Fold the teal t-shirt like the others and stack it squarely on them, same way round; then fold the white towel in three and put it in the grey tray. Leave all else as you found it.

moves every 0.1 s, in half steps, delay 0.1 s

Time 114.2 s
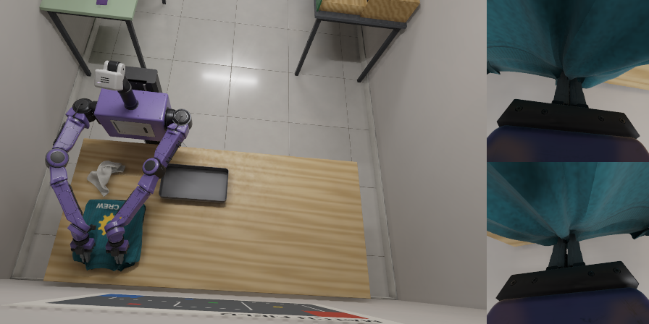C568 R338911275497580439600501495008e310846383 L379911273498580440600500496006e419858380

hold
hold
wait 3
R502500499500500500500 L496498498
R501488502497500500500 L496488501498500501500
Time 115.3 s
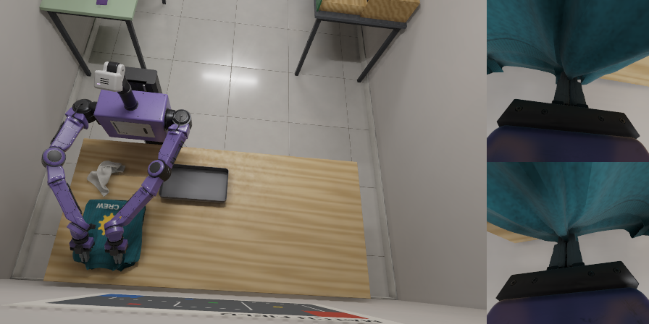C568 R339907276497578437600500495007e307842384 L379907274497578438600500496006e427853376

R502416523487500499500e459450522 L502416523488500501500
R500418524488500501500 L502416526488500501500
R500418527488500501500 L502418526488500501500
R500418530488500501500 L502418530488500501500
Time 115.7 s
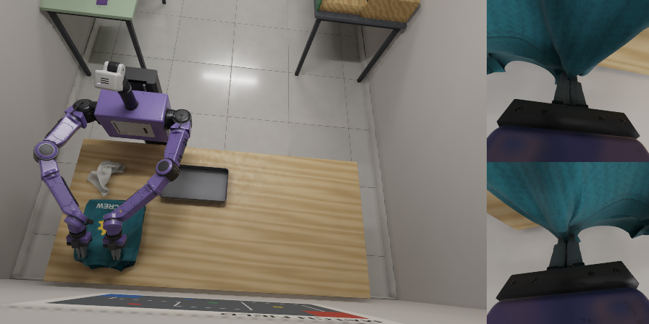C568 R339894279497574433600500495007e302834387 L379894277497574433600500496006e438844374

R500420534487500499500 L504420532490500500500e545446507
R501422539487500499500 L504420536489500498500e540448508
R501424542488500501500 L502422540490500500500e540450511
R502424543488500501500 L502422543487500499500e539448513
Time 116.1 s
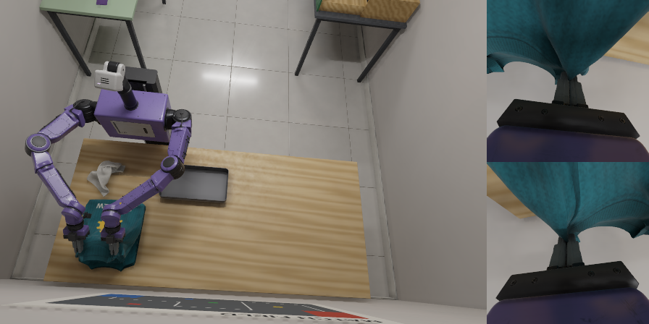C568 R339882284497569428600500495006e296826392 L380882282496570429600500495006e445835375

R503424548490500500500 L503424548488500501500e538448514
R502426550488500501500 L502426550488500501500e535450517
R503428555490500500500 L503428555488500501500e532452516
R504430556488500501500 L503430555490498500500e531454519
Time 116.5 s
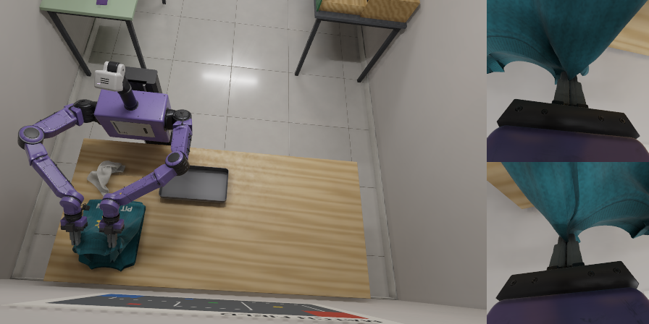C568 R339870292496564424600500495006e291819398 L380870290496565424600501495006e452827377

R502432558488500501500 L502432558490500500500
R502436558488500501500 L502436558490500500500
R504440559490500500500e467480544 L502438560490500500500
R502442560490500500500 L502440560490500500500
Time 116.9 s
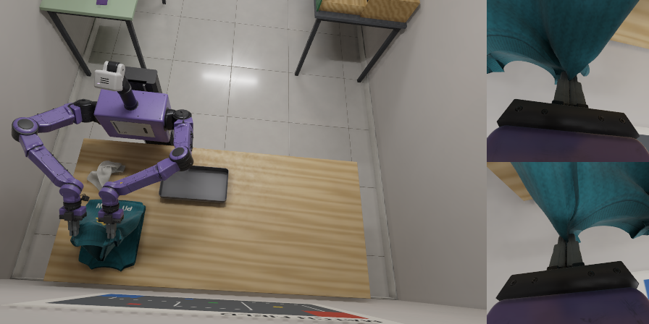C568 R340860301496559420600500495006e286814405 L381860298496560420600501495006e457819380

R503444565493500500500 L502442563492498499500
R502444568493500500500 L503444565492498499500
R504446569493500500500 L502446570493500500500e520462527
R503448572493500500500 L504448574493500500500e523466528
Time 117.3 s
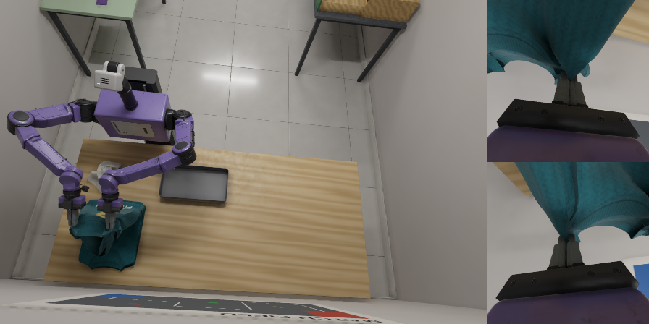C568 R340852309496556417600500496006e281811412 L381852307496557418600500496006e460813384

R504450574493500500500 L504450574493500500500e521466529
R503454575493500500500 L504454574493500500500e518464531
R501456576493500500500 L503456575493500500500e516464533
R502462578493500500500 L502460578493500500500e514464532
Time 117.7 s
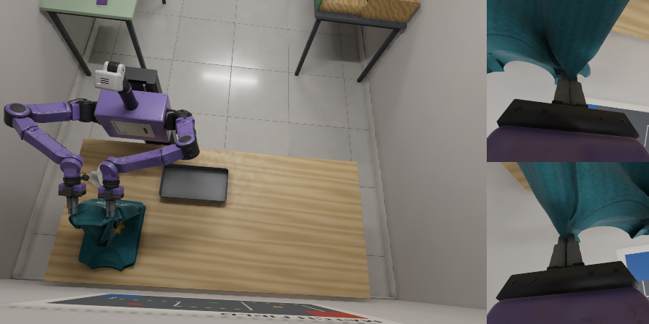C568 R341844320497552415600500496006e277809420 L382844318496553415600501495006e464807389

R503464579493500500500 L503464579492498499500e512464533
R503468579493502500500 L503468579492498499500
R503470579493502500500 L503470579492498499500
R503474579493502500500e479504543 L503472579493500500500
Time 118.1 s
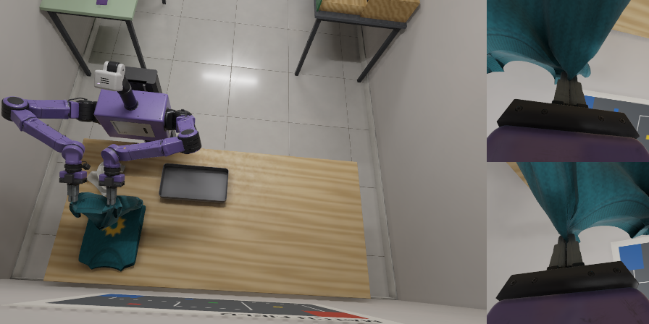C568 R341838334497548413600500496006e273808427 L382838332496549413600500496006e466802394

R504478576494500502500e478514534 L504476576493500500500
R504482569494500502500e477522522 L504480569
R501486556496500501500e479522513 L502486558494500499500
R501490542e483518507 L502490543
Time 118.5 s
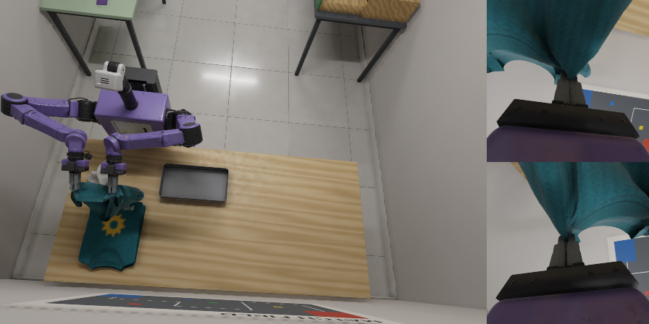C568 R342834346496545411600500496006e270810433 L383834343496545411600501495006e467797400

R500496524e490512503
R501498512498500501500
L501500504
hold
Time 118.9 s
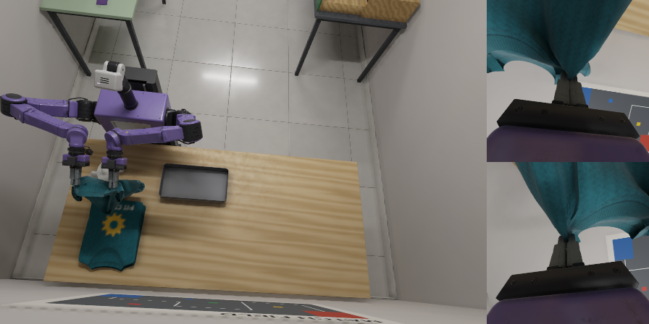C568 R342833350496544410600500496006e268812434 L383833348496544410600500495006e468794403

R501500502
hold
hold
hold
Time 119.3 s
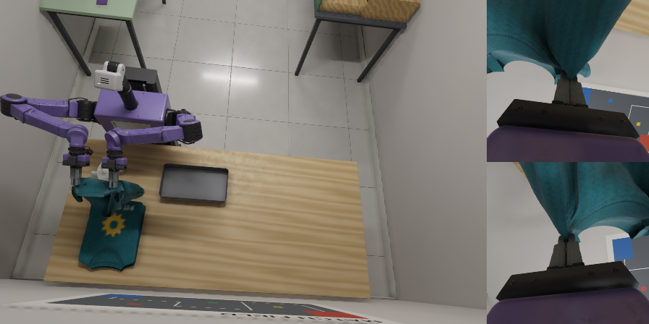C568 R342833350496543410600500496006e268812434 L383833348496544410600500495006e468794403

hold
hold
hold
hold
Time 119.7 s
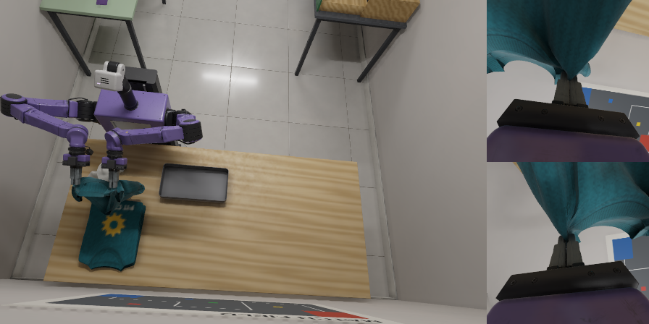C568 R342833350496543410600500496006e268812434 L383833348496544410600500495006e468794403

hold
hold
hold
hold
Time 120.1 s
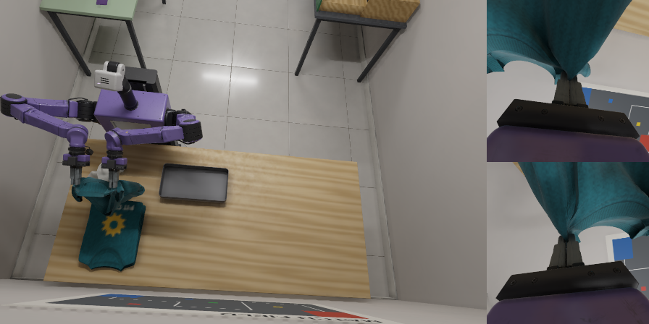C568 R342833350496543410600500496006e268812434 L383833348496544410600500495006e468794403

hold
hold
hold
hold
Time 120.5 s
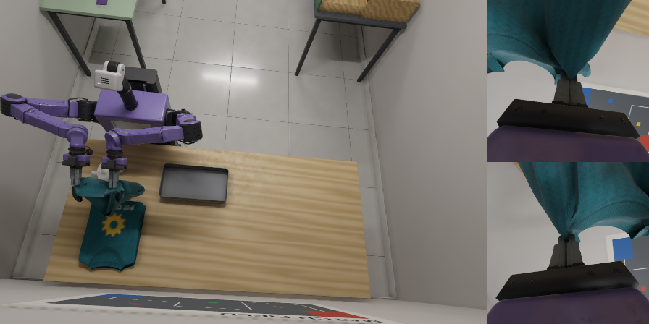C568 R342833350496543410600500496006e268812434 L383833348496544410600500495006e468794403

hold
hold
hold
hold
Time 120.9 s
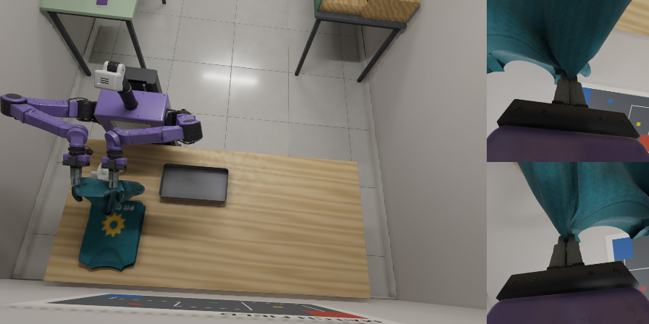C568 R342833350496543410600500496006e268812434 L383833348496544410600500495006e468794403

hold
hold
hold
R500498500504500499500 L500500500503500500500
R500500500509500499500 L500500500507500500500
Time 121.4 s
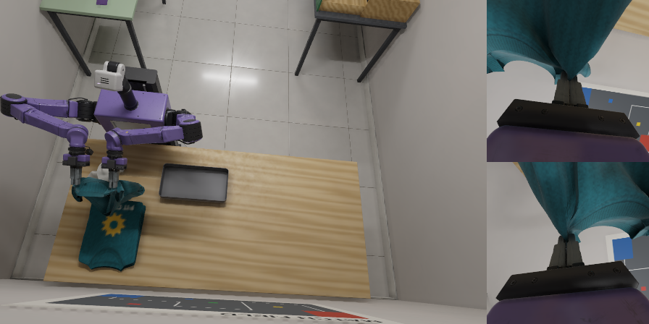C568 R342833350496543410600500496006e268812434 L383833348496544410600500495006e468794403

R500500500516500498500 L500500500514500499500
R502500499522500499500 L500500500522500499500
R500500497527500500500 L500500497529500499500e503512488
R500500497532500499500 L500502497533500498500
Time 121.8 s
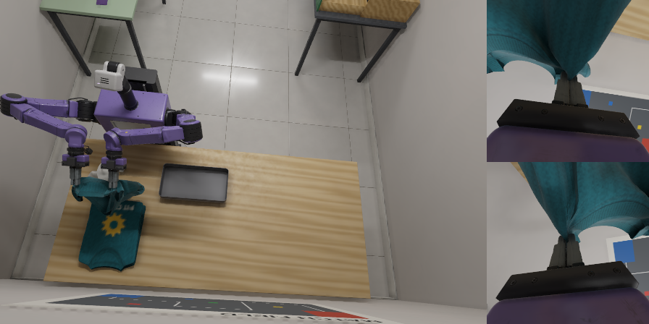C568 R342834350496549413600500496006e268811434 L383833348496549413600500495006e468794402

R499502498536500498500 L500500497536500498500
R500502500536500498500 L500502500537500500500
R500500500536500498500 L500500500537500500500
R501500502536500498500 L500500503536500498500
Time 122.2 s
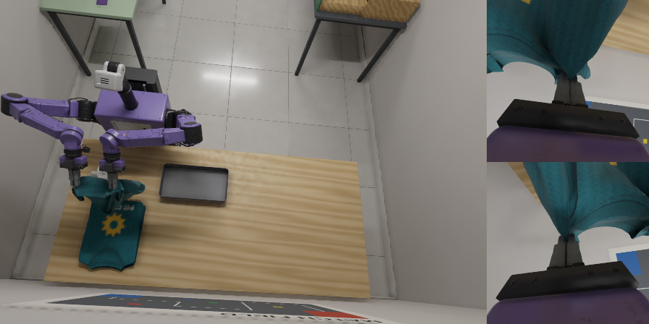C568 R342834349496564423600500495006e271808433 L383833347497564424600500496006e468796401

R501500502536500498500 L500500500536500498500e488510484
R501500502539500499500 L500500500536500498500
R500500500539500499500 L500500500536500498500
R500500500537500500500e527484473 L500500500536500498500
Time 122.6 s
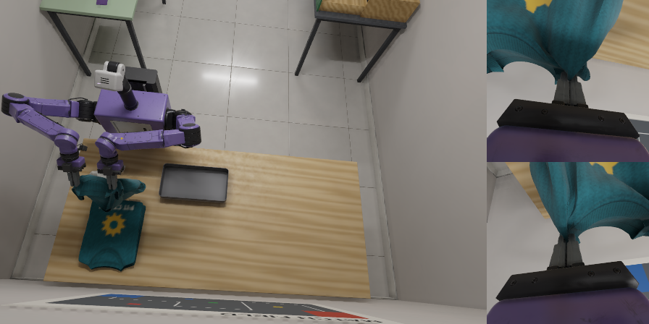C568 R342834350497577437600500496006e274805430 L383834347497578437600500496006e466797399

R500498500536500498500 L501498502536500498500
R501498502536500498500 L501498502539500499500
R501498502536500498500 L500498503539500499500
R501498502536500498500 L500498503536500498500e474510484
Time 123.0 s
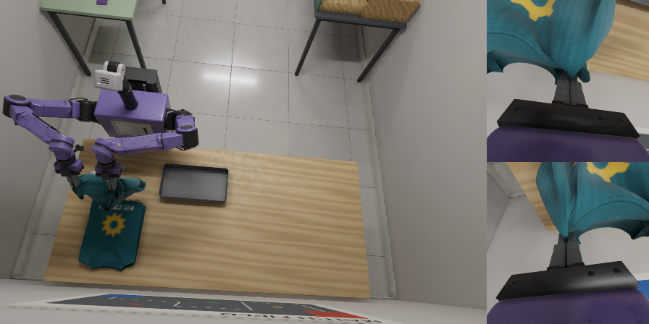C568 R342834350498587451600500496006e279802426 L383833347498587452600500496006e463798397

R501498502533500498500 L500498503533500498500
R500498503532500499500 L501498502529500499500
R500496503524500500495 L500498500524500500500
R498496501519500499500 L500498500519500499500
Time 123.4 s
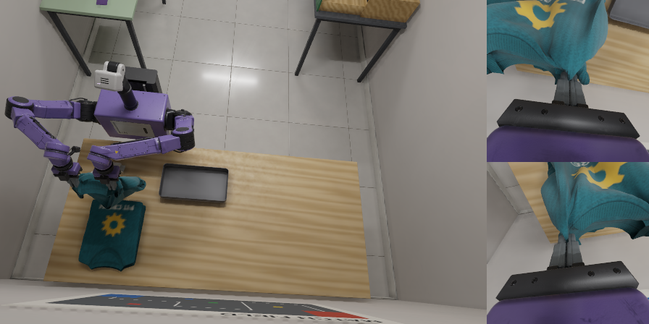C568 R342834350499596471600500496006e284800423 L383833348499596471600500496006e459799395

L501498502512500499500
hold
L500498503
R501500502501500502500
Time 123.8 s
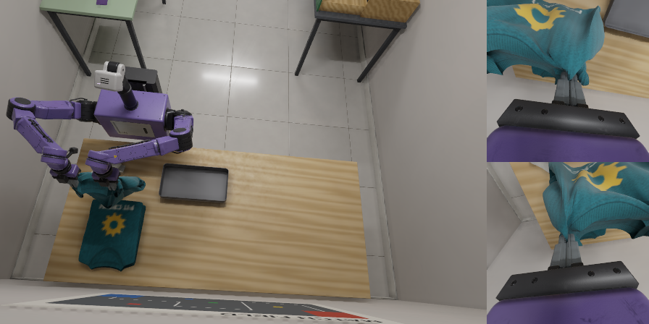C568 R342833350499598479600500496004e286799421 L383833348499598479600500496006e457799394

hold
hold
hold
hold
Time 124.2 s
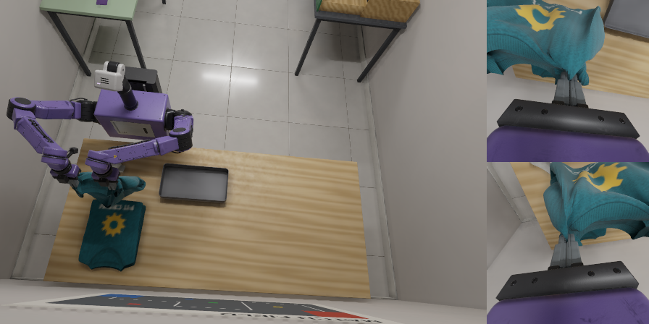C568 R342833350499598479600500496004e286799421 L383833348499598479600500496006e457799394

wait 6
R500502493 L500502493
R499504486497500500500 L501506484498500501500
R499510471494500499500 L499512471496500501500
R498516460493500500500e500514480 L501516460493500500500
R497522448490500500500e501518474 L499522448490500500500
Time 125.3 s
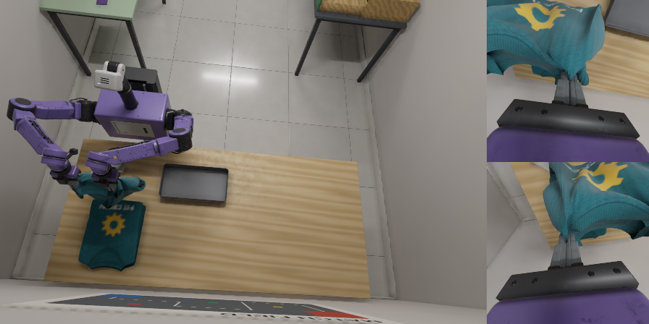C568 R342834348499598478600500496004e287799420 L383834346499598479600500496006e457800394

R498526442488500501500e503520470 L499526441488500501500
R497528438488500501500e503520470 L498530437488500501500
R497530438488500501500 L498530437488500501500
R497532438486500501500 L500532438487502499500e494528475
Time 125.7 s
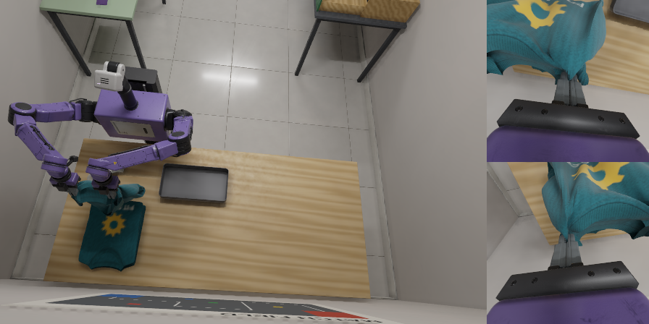C568 R341838340499596473600500496004e287802416 L382837338499596474600500496005e455803391

R497534438486500501500 L498532440487500499500e493530478
R498534440486500501500 L499534441487500499500
R496536441487500499500 L498536442488500501500
R498536442488500501500 L498538442488500501500
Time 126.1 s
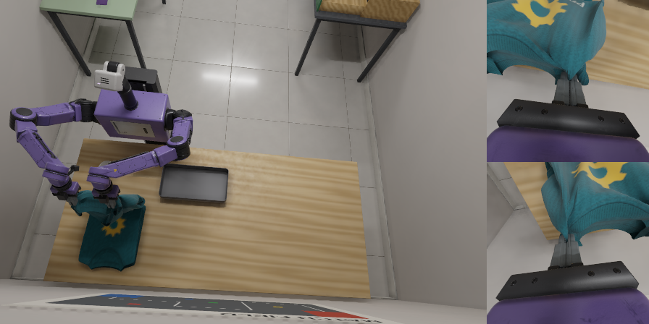C568 R341843330498594467600500495004e288805411 L382842328499595468600500496005e454807387

R498540442488500501500 L499540444488500501500
R499542444488500501500 L499542444488500501500
R497544445487500499500e503528473 L500542446488500501500e496532481
R498544447487500499500 L498544447488500501500
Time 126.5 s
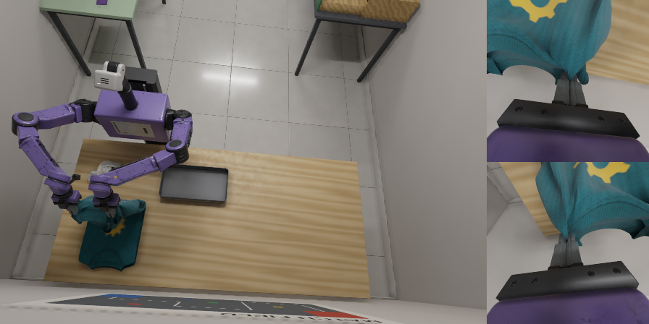C568 R340848322498593462600500495004e290808407 L382848320499593463600500496005e452811384

R497546448487500499500 L497546448488502501500
R497546448488500501500 L497546448487500499500
R497546448488500501500 L498548450488500501500
R498548450488500501500 L499548451488500501500
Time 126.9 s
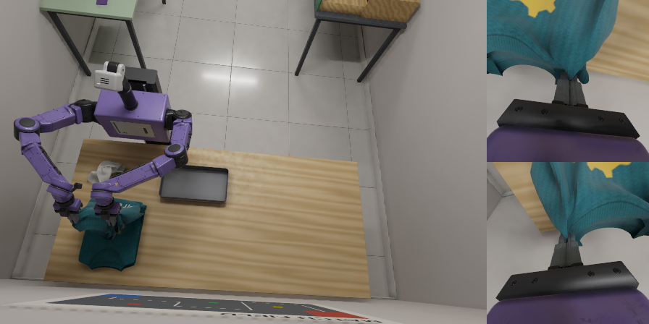C568 R340856313498590456600500495004e290812404 L381856311498590457600500496005e451816381

R499548451488500501500 L499548451488500501500
R499548451490500500500e507530475 L499548451488500501500e491534484
R499548454490500500500 L497550452490500500500e488536484
R499550454 L499550454490500500500e488538484
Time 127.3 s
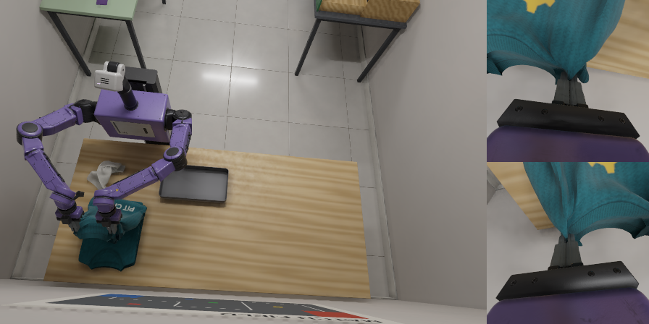C568 R340863305497587451600500495004e292815400 L381863303498588452600500496005e450820379

R499552454493500500500 L499552454
R498554457493500500500 L500554456493500500500
R498552457493500500500 L499554458493500500500
R499552458493498500500 L499554458493500500500
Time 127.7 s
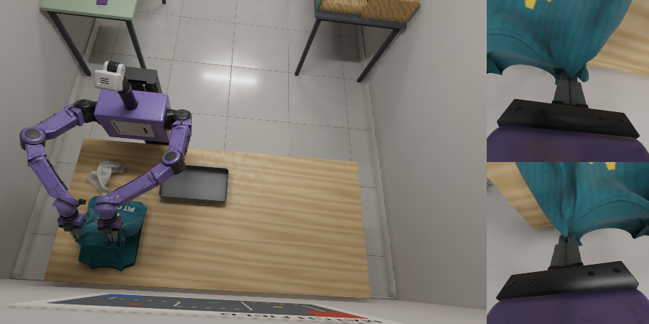C568 R339872298497585448600500495004e294820396 L381871296498586448600500496005e447826377

R499554458493498500500 L498554460493500500500
R498556460493500500500 L499554458493500500500
R498556460493500500500e515536479 L498556460493502500500
R499556461493500500500e515538479 L499556461493500500500
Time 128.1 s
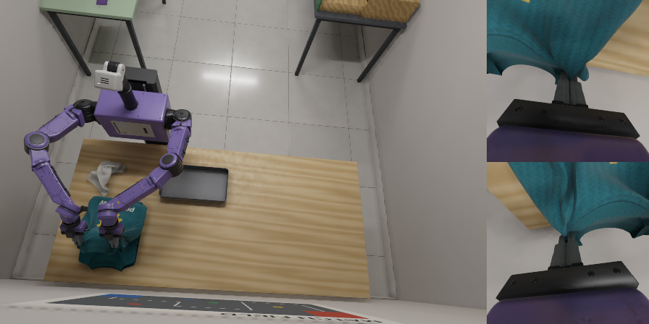C568 R339880291497584445600500496004e296825392 L380880289498584445600500496005e444831376

R497556462493500500500 L498556464493500500500
R498556464493500500500 L498556464
R498558464 L500556466496500501500e476548498
R500558466494500499500 L500558466496502501500
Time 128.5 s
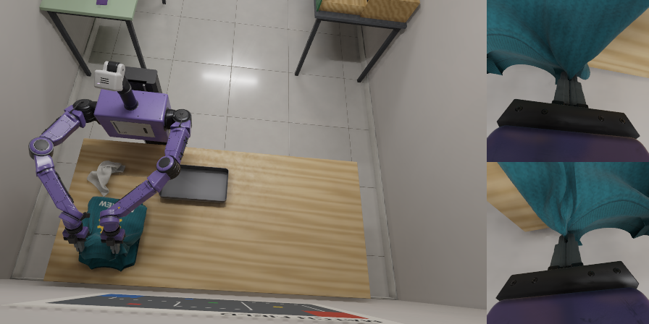C568 R339889285497582443600500496004e299830389 L380889283498582443600500496005e440837375

R500558466 L499560468
R498558467 L499562468
R498560470 L498560470497500500500
R497558472498500501500 L497556472
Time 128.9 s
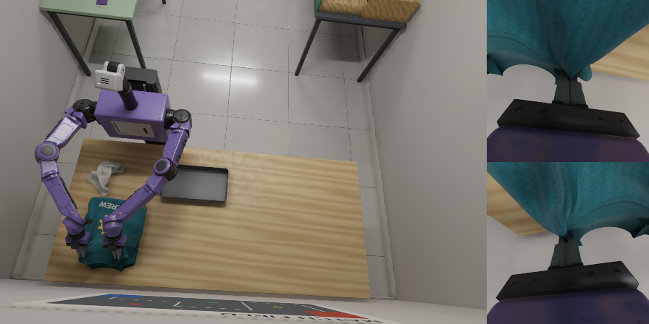C568 R339898280497581441600500496004e303836386 L380898278497581442600500495005e435845375

R500552476 L497550475
R499540481 L499542481497500500500
R501530487497500500500 L499532486
R500518493
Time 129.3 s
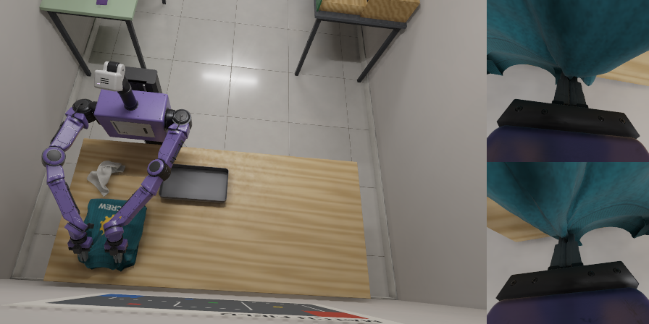C568 R338906276497580441600500496004e308842384 L380906274497581441600500495005e426852377

hold
L500504500
hold
hold
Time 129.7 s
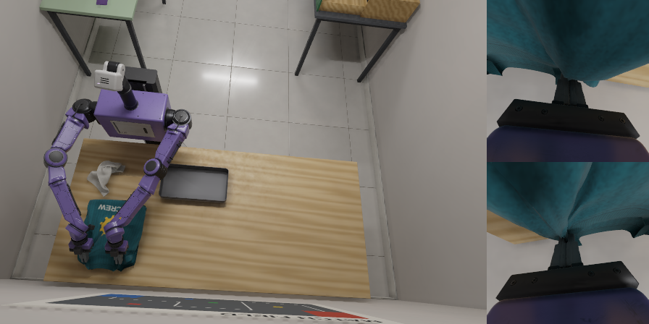C568 R338908275497580440600500496004e309844383 L379909273497580440600500495005e422855379

hold
hold
hold
R500508500 L500506500
R502514499 L502514499
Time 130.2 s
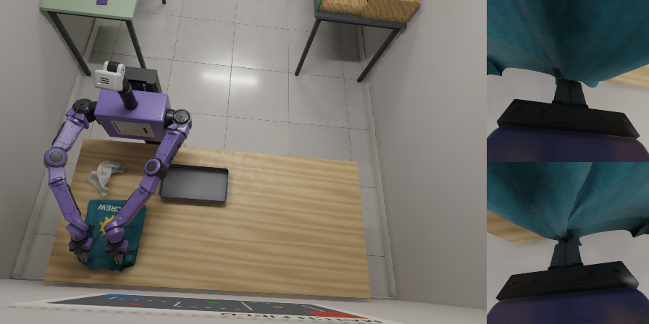C568 R338909275497580440600500496004e309844383 L380909273497580440600500495005e422855378

R502516499
hold
L500506500
hold
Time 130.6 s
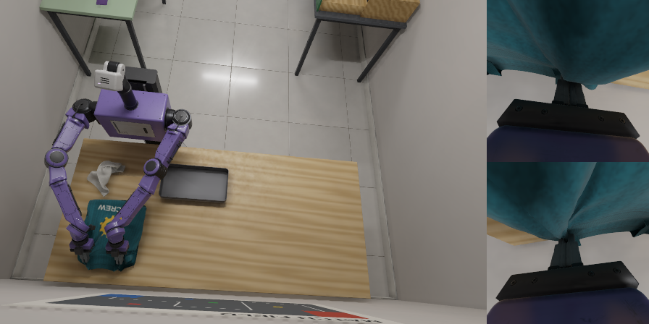C568 R338910275497580440600500496004e309845383 L380910273497580440600500495005e421856379

hold
hold
R494504499500500500520e496508498 L503502498500500500519
R492504499e491510501 L508502497
R487504499 L512502499
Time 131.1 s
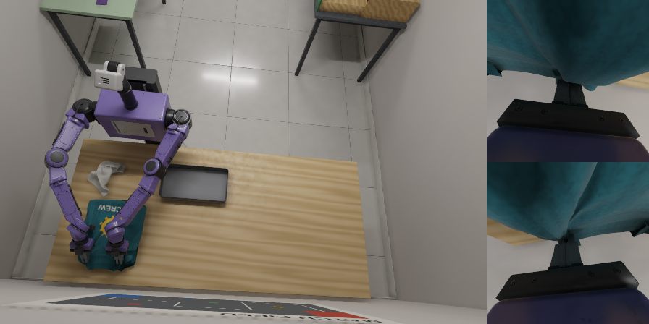C568 R338910275497580440600500496015e309845383 L380911273497580440600500495008e421856379

R487500499 L513500501
L510498500
L506498501
R498500501
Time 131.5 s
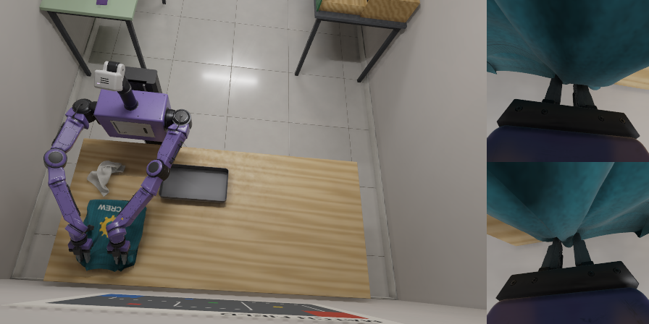C568 R336911275497580440600500495024e308846383 L381911273497580440600500495025e425855377

L500500500
hold
hold
hold
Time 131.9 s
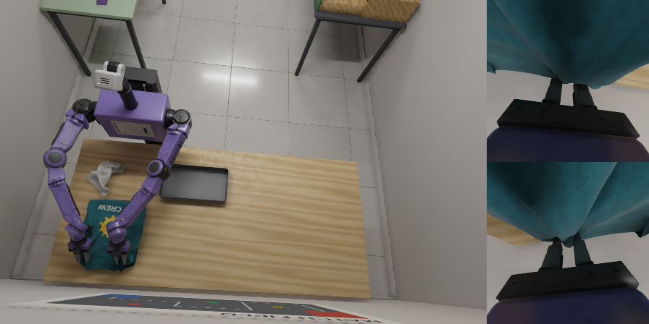C568 R336911275497580440600500496024e307846383 L382911273497580440600500495025e426855377

R497498500500500500522 L503500500500500500522
R493498500 L507498500
R490498500 L510498500
R490498500 L512498499
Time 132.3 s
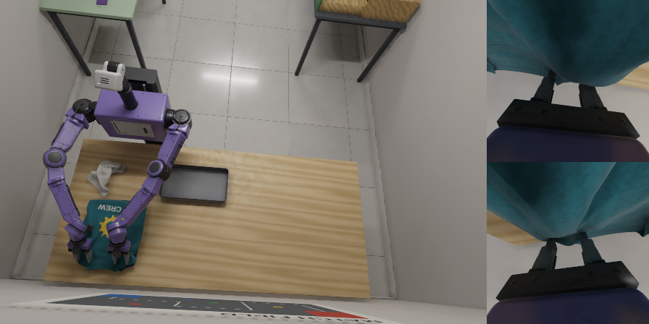C568 R336911275497580440600500495046e307846384 L382911273497580440600500495046e426855377

R490498500 L510500500
R490498500 L510500500
hold
R496500501 L506498501
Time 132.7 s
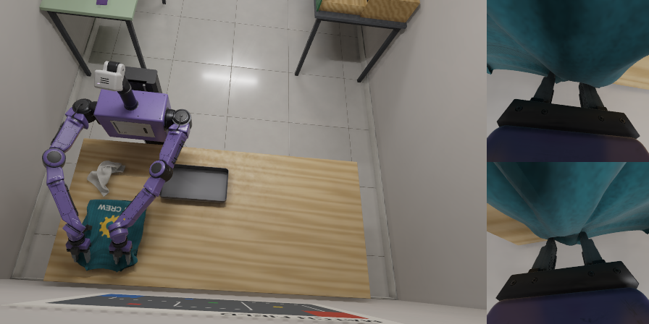C568 R334910275497580440600500495046e306845384 L384911273497580440600500495046e429854376

L503498500
hold
hold
R500486503 L501488502
R501472504501500502500 L501472504
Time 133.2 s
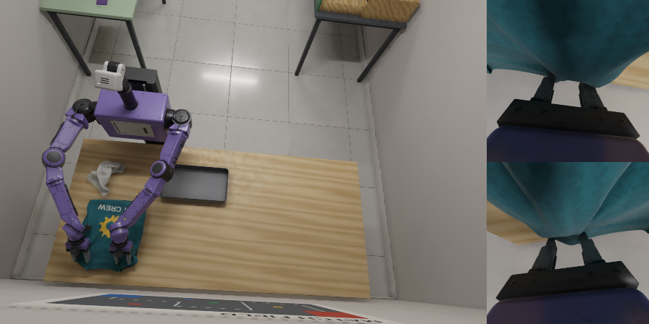C568 R334910275497580440600500496046e306845384 L384910273497580440600500495046e430853376

R500448510503500500500 L501448509503500500500
R499432516506500501500 L503430515506500501500e530460493
R499416526510500500500 L503416525510500500500e530454493
R497408537514500499500 L506408535514500499500e535448497
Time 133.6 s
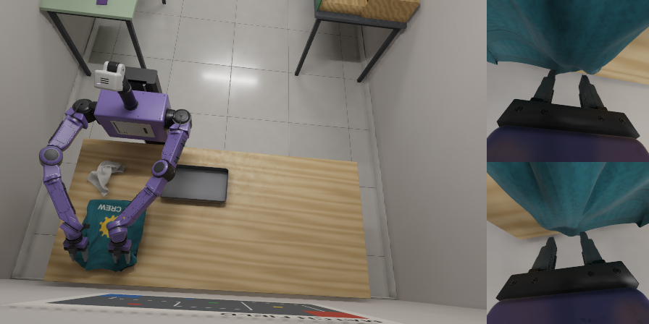C568 R334903276497581441600500495046e305842385 L384903274497581441600500495047e433849375

R496404552519500499500 L509404550519500499500e540440498
R493404565522500499500 L512404563522500499500e547438500
R492406578524500500500 L514406577524500500500
R492410588526500498500 L515408585526500498500
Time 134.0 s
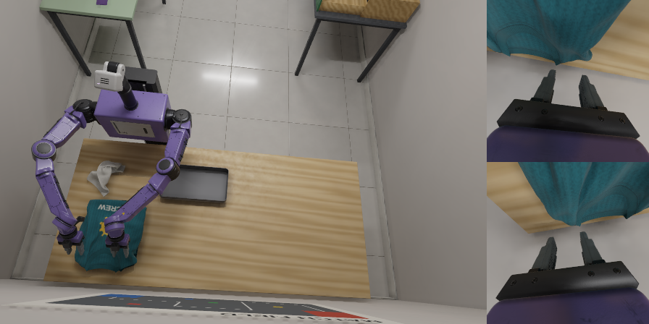C568 R333889284498586448600500495046e300834388 L386889281497586449600500496047e439840374

R490414594526500498500 L518412593526500498500
R490418599526500498500e459450539 L519416597526500498500
R490422601526500498500e461456541 L519420600526500498500e552446517
R491426603527500500500e465460540 L518424603526500498500e547450517
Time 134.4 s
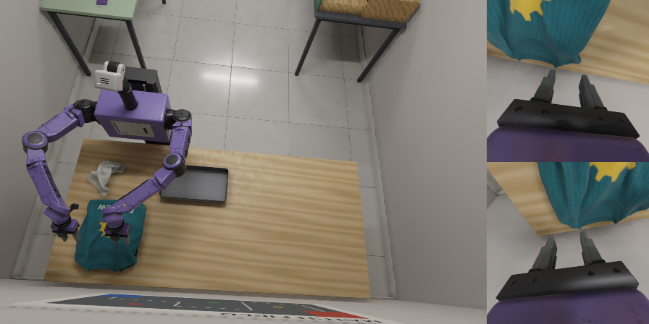C568 R331875298498591460600500495046e294824394 L388875295498592460600500496047e448830376

R491430603527500500500 L517430601526500498500e541454519
R491432603527500500500 L517434601526500498500e538454522
R492436605526500498500 L517436604526500498500e535454524
R492438608526500498500 L516438607526500498500e533456525
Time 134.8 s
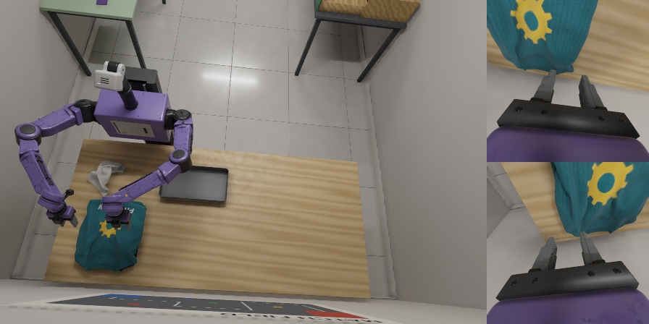C568 R330864314499596472600500495046e288818400 L391864311498596472600500495047e456822379

R491442610524500500500 L516442610526500498500
R493446612526500501500 L516446610526500498500
R492452608524500500500 L515452605526500498500
R495460598523500501500 L515458598523500498500e527464527
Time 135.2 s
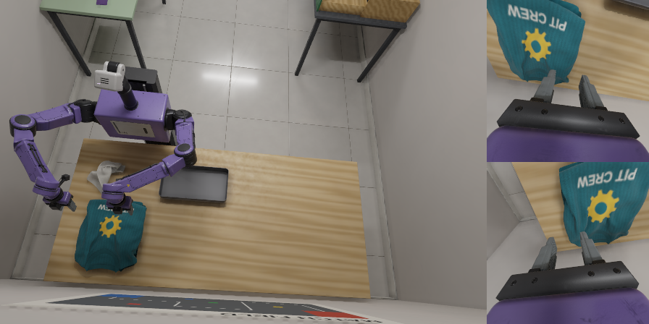C568 R329856328499598482600500496046e284813408 L393856325499598483600500495047e461815383

R495468581519500499500 L512468581519500499500
R496478562514500499500 L508478561514500499500
R498488538 L506488538
R500494520
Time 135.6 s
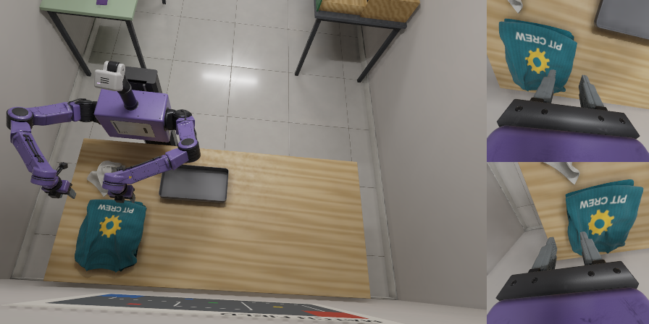C568 R328850343500600492600500496046e281809414 L395850339499600493600500495047e465810387

R500498507
R500500503503500500500e499504496
hold
hold
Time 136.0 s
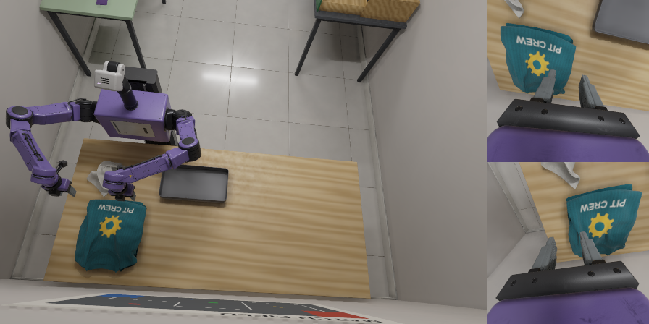C568 R328850344500600494600500496046e281808416 L396850341499600495600500495047e466809387

R500500500
R500500500500500500516 L500500500500500500516
R503504500498496501500 L500504500500504500500
R506510501498490501500 L498510501499510498500
